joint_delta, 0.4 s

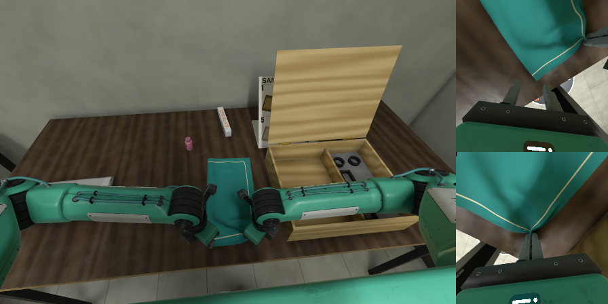R joints 53 40 -94 126 51 -84 46, 354 -127 12, 0 1 -100, 68 -74 -1, 2. L joints 61 30 -96 125 57 -83 54, 351 42 55, -1 -10 -100, -69 -72 7, 48. Torso joints 699. Base. Head -6 49. Camera 132 -9 687, 66 -6 -75, -10 -100 0

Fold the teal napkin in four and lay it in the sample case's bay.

R499500499500498502499502 L498489496492496494504500 B500500500
